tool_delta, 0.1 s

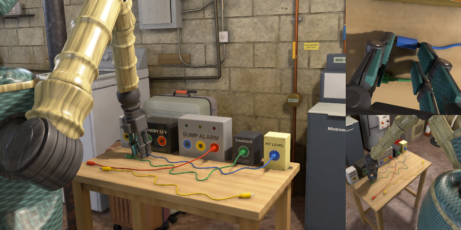R -144 480 1522, 13 98 13, 72 -1 -69, 36. Camera 507, -1 22 98, 100 5 0

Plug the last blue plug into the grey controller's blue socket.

R502501495500500500500
